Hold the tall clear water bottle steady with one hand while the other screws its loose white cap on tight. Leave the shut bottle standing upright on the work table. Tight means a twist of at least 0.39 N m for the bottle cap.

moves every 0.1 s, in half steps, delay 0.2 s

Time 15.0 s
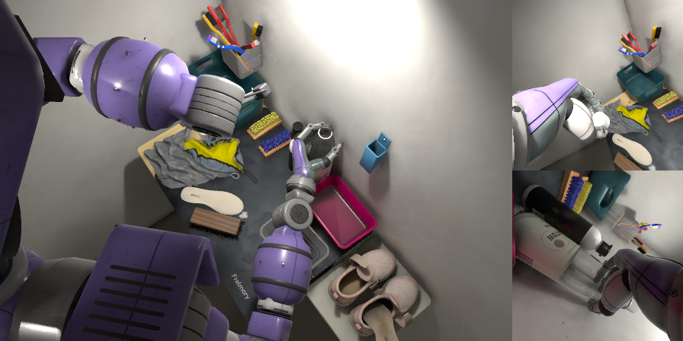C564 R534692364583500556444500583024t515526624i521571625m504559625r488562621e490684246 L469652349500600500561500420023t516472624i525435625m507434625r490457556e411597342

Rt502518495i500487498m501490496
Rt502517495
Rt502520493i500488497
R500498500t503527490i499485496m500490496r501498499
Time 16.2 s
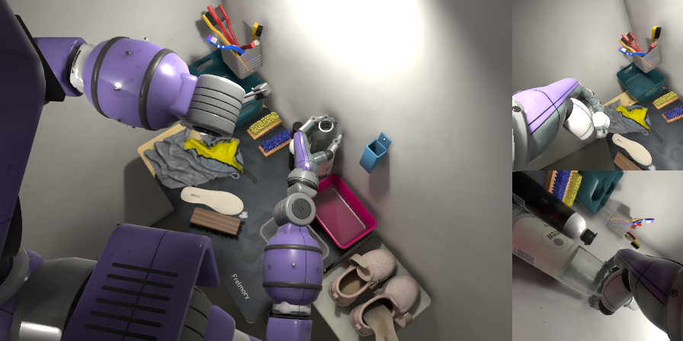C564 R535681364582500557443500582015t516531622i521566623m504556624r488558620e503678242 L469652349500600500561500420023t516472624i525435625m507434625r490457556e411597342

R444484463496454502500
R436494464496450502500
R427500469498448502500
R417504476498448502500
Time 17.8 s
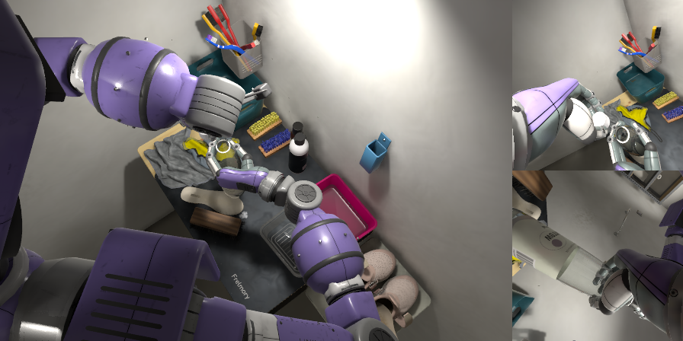C564 R473678354466504594406500466014t515531622i521566623m504555623r488556620e530656250 L469652349500600500561500420023t516472624i525435625m507434625r490457556e411597342

hold
hold
R500500500498500500500
hold
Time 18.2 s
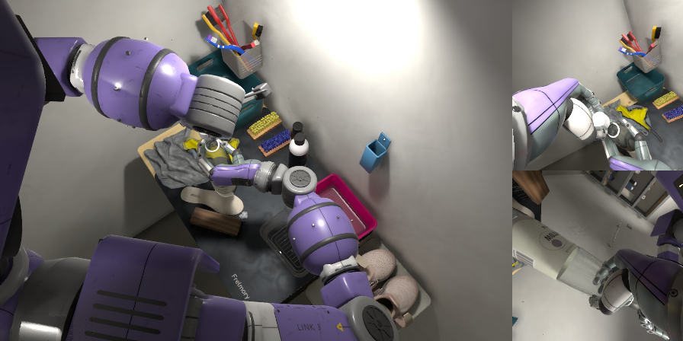C564 R466679355451504587413501451014t515531622i521566623m504555623r488556620e530658257 L469652349500600500561500420023t516472624i525435625m507434625r490457556e411597342

hold
Rt503528489m500491496r500497499 L500508500502500500500
L502516498
L504524496504500502500
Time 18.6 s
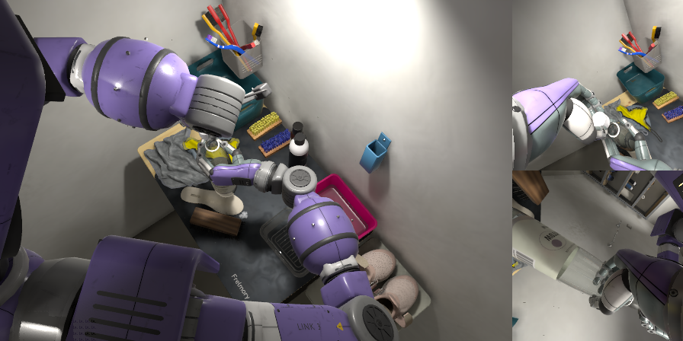C564 R466679355451505587413500451014t515531622i521566623m504555623r488556620e530658257 L469652349500600500561500420023t516472624i525435625m507434625r490457556e411597342

L504526496504500502500
Rr500499500 L504524496
L500520498502500500500
L500516500
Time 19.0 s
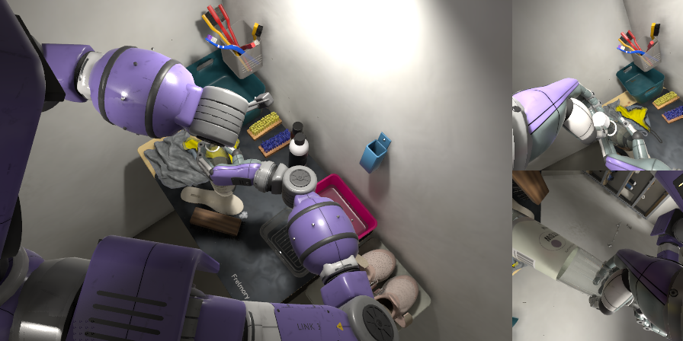C564 R466679355451505587413500451014t515531622i521566623m503555623r488556620e530658257 L469656348499600502561502420023t516472624i525435625m507434625r490457556e412600342

L500516500
L500516500
L498514500500504500500
L498506500498520500500
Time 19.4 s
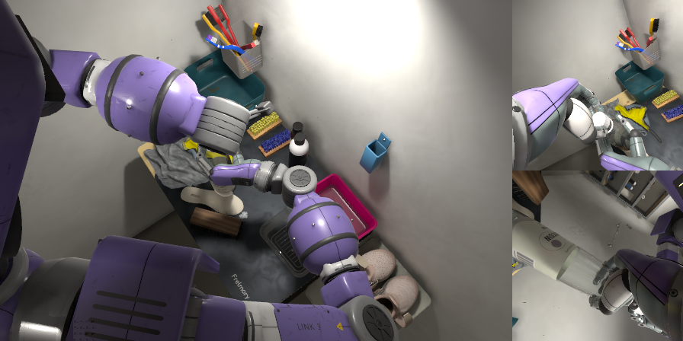C564 R466679355451505587413500451014t515531622i521566623m503555623r487556620e530658257 L469660348500600503561503420023t516472624i525435625m507434625r490457556e413602342

L498502500498540500500
L500502500498566502500e454500524
L498502500498586502500
L498502500498594502500e421518536
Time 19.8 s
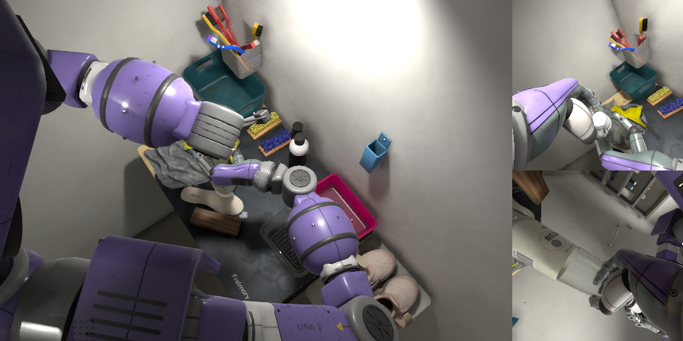C564 R466679355451505587413500451014t515532622i521566623m503555623r487556620e530658257 L469661348500600502549502413023t517473624i525435625m507435625r490457556e410602344

L498500500498596500500i496520493m499517493
Rt502527490r501499499 L498502500496596500500
L498502500498596500500
L498502498498598502500e411500516
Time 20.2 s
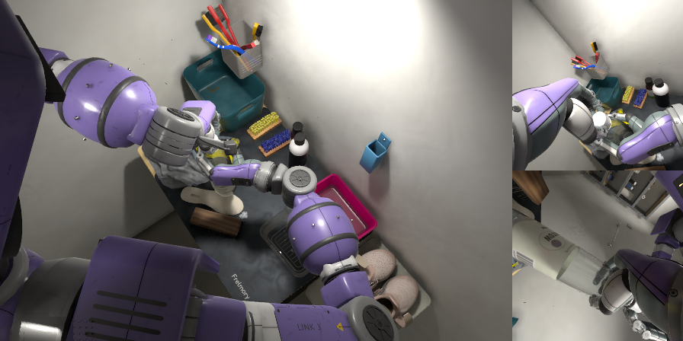C564 R466679355451505587413500451014t515532622i521566623m503555623r487556620e530658257 L469661348500600502486502401023t517472624i525435625m507435625r490457556e396604350

Rr500496498 L498502498496596502500
L498502500496596502500e434498504
L498502500494596503500
L498502502494590501500
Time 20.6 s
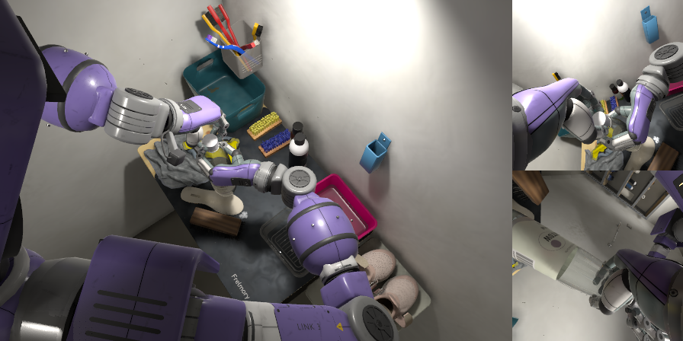C564 R466679355451505587413500451014t515532622i521566623m503555623r488556619e530658257 L469662348498600501426500433023t517472624i524434625m506435625r490457556e379604353

L500504502496588500500
L500502502496586500500
L500502500496586502500
L500502500496580502500t501465485
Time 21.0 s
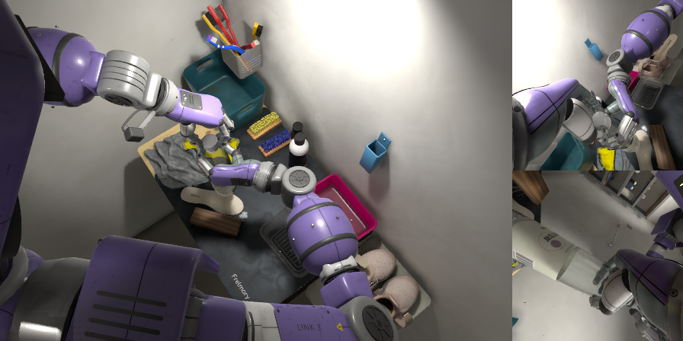C564 R466679355452505587412500452014t515532622i521566623m503555623r488555619e529658257 L469662348498600501400498493023t517472624i524434625m506435625r490457556e371605354

L500502500496564502500
L498502500498542502500t500481494i498511497m500509497
L498502500498520500500t501500500i500499500m500501500
Lt501501500m500499500
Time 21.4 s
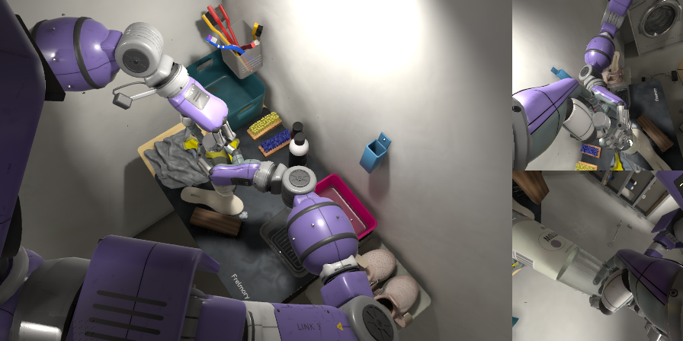C564 R466679355452505587412500452014t515532622i521566623m503555623r488555619e530658257 L469662349497600501410497543023t517472624i524434625m506434625r490457556e377613354

Lt500501500i500499500m500499500
Lt500502500i500499500m500499500
Lt500503500i500498500m500498500
Lt499506500i500495500m500494500r500502504
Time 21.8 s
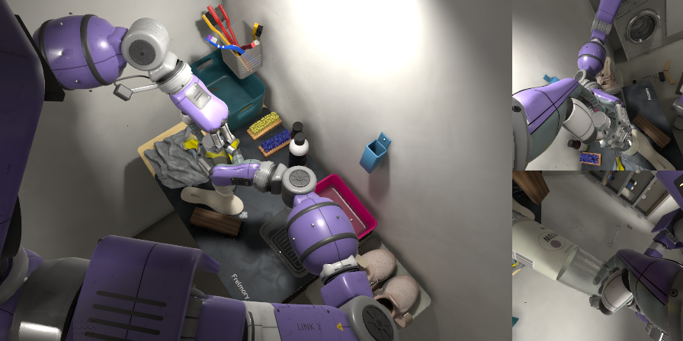C564 R466679355452505587413500452014t515532622i521566623m503555623r488555619e530658257 L469662349498600500416498554027t517474624i525432625m506432625r490457556e379615353

Lt499504500i499494499r500503506
Li499497500m500495500r500503507
Lt499501500i499500500m500500499r500501505
L500498498502480500500m500501500r500500504
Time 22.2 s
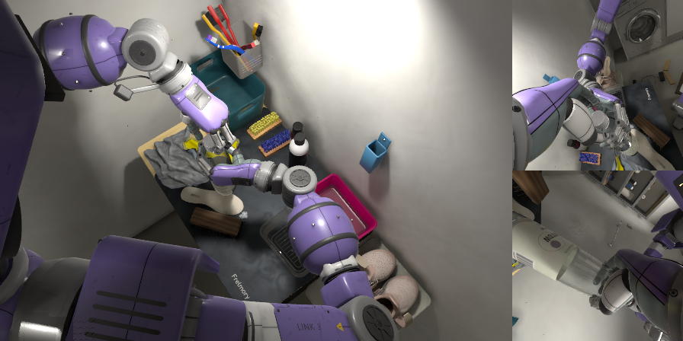C564 R466679355452505587413500451014t515532622i521566623m503555623r488555619e530658257 L469662349497600500416498554037t517479624i524427625m506427625r490459559e379615353

L500500498502442500500m500502500e464466503
L500500500504418500500i500501500
L500498498502412498500
L500498496502414498500e484476499
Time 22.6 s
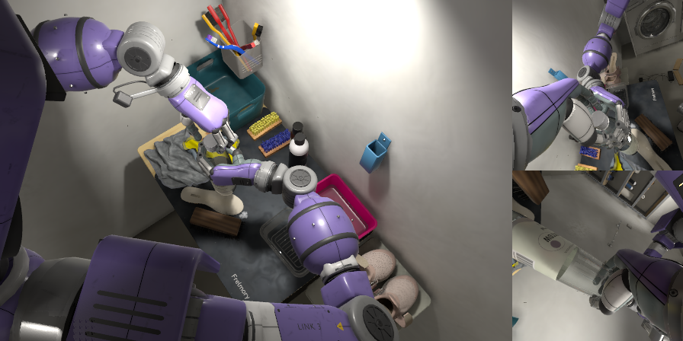C564 R466679355451505587413500451014t515532622i521566623m503555623r488555619e530658257 L469662349497600500408497538038t516480624i523427625m506426625r490460565e376612354

L500502496502410498500e500518500
L502500500504402498500
L504498500504396498500
L504500500504394498500
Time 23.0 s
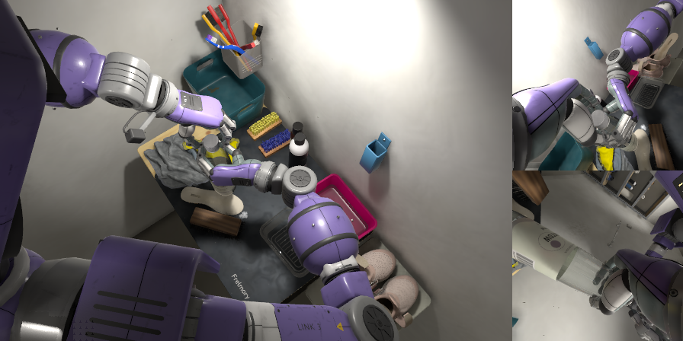C564 R466679355451505587413500451014t515532622i521566623m503555623r488555619e530658257 L468662348497600500401497484038t516480624i523427625m506427625r490460566e372607354

L504500500504394498500
L502500500504396500500e593494485
L500502500502394502500e600492477
L502500500502394502500
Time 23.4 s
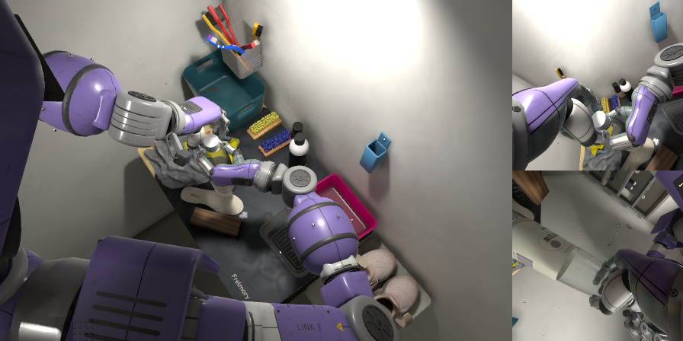C564 R466679355451505587413500451014t515532622i521566623m503555623r488555619e529658257 L469662348499600501445500416038t516480624i523427625m506427625r490460566e384609353

L502500500502396502500e593508465
L500504500502398502500e583500464
L500500500502430502500
L500498498502470502500
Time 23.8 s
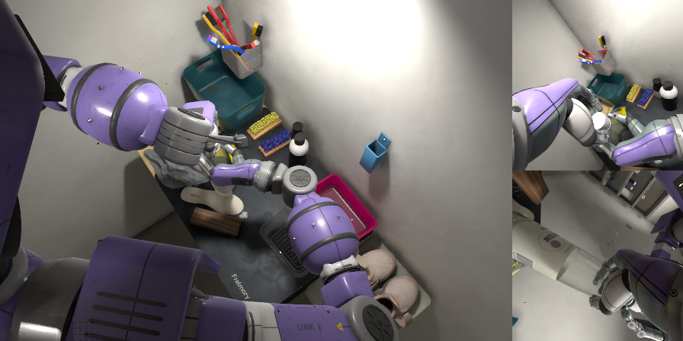C564 R466679355451505587413500451014t515532622i521566623m503555623r488555619e529658257 L470662348499600501517501402038t516480624i523427625m506427625r490460566e403609347

L498500498500494502500
hold
hold
hold
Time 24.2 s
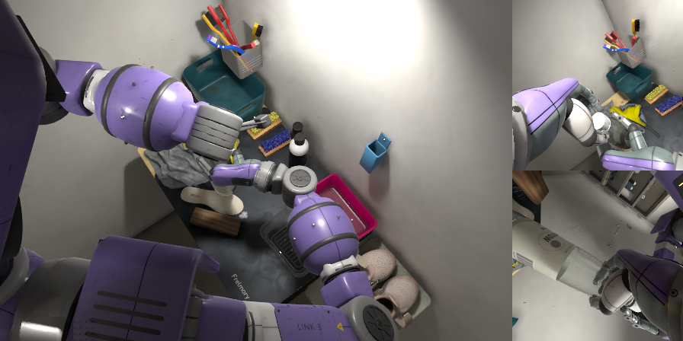C564 R466679355451505587413500451014t515532622i521566623m503555623r488555619e530658257 L470662348498600502547503412038t516480624i523427625m506427625r490460566e410609344

L502500500t499499500i500501500m500501500
Rt502526491i499482495 L502500500502500500500t499494500i500507500m500507500
Lt499489500i500512500m500512500
Lt500490500i500511500m500511500
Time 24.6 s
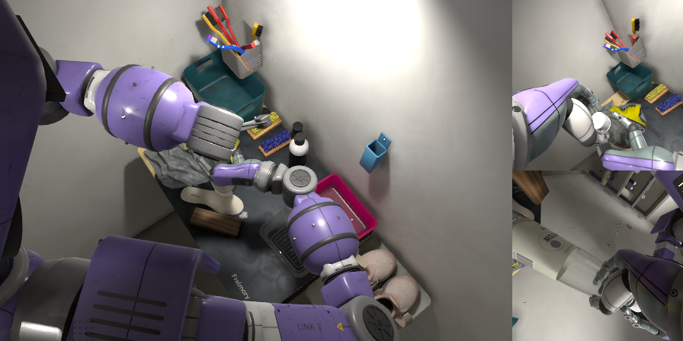C564 R466679355451505587413500451014t515532622i521566623m503555623r488555619e530658257 L470662348498600502547503412037t516480624i523428625m506427625r490460566e411609344

Lt500499500i500502500m500501500
Lt502482495i499506497m500507496r500500499
Lt504468488i498513495m499513493r500500497
Lt504462483i497518493m499517491
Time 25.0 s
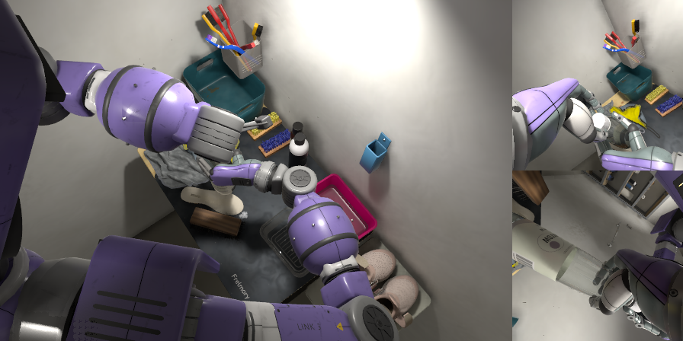C564 R466679355451505587413500451014t515531622i521565623m503554623r488554619e530658257 L470662348498600503547503412026t515476625i524435626m506435626r490460566e411609344

Lt504464484m499517492r500500497
L500500498500514502500t504463484i497520493m500519492r500500497
L500500498498534502500
L498500500498556502500r500500497e460478520
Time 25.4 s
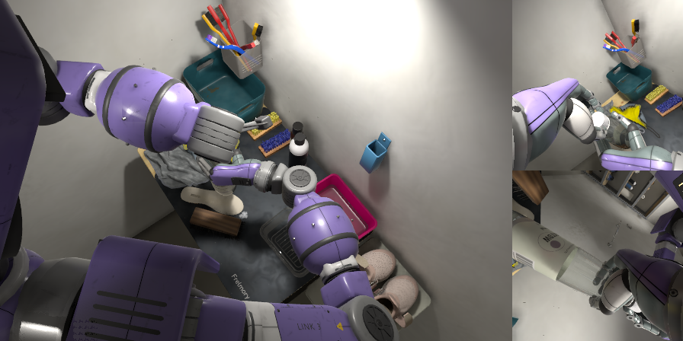C564 R466679355451505587413500451014t515531622i521565623m503554623r488555619e530658257 L470662348498600503547503412023t515472624i524435625m505435625r490460563e411609344

L498500500498576500500
L498500498496586502500m499520491r500499497
L498500498496588502500e424506527
L500500498496590502500
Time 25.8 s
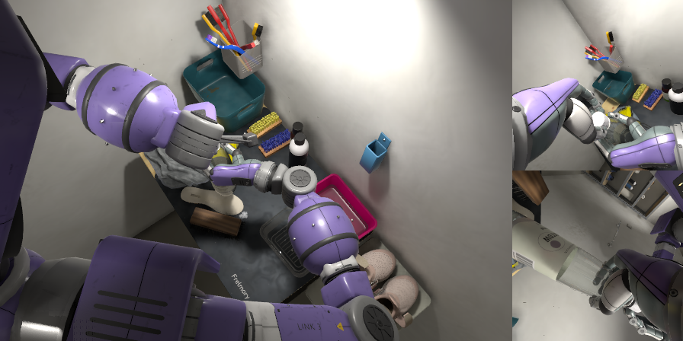C564 R466679355451505587413500451014t515531622i521565623m503554623r488554619e530658257 L470662348497600503519503402023t515473624i524435625m507435625r490460559e403605347

R500500500 L500500498496588500500r500499499
L498500498496576500500
L498500498498564500500
L500500498498544500500
